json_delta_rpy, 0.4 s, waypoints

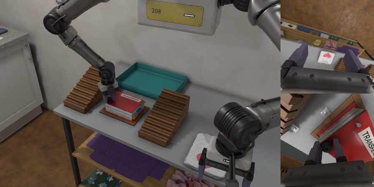R -3 -354 82, 0 0 -100, -79 62 0, 33. L 536 289 387, 0 0 -100, 0 -100 0, 94. Base. Camera 1016 275 943, -75 -33 -57, -40 92 0

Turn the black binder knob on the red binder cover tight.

{"right": {"position": {"x": 0.8, "y": 0.3, "z": 0.0}, "grip": 0.21}, "left": {"position": {"x": 0.1, "y": 0.1, "z": 0.1}}, "base": {"forward": 0.0, "left": 0.1, "turn_left": 0.0}}
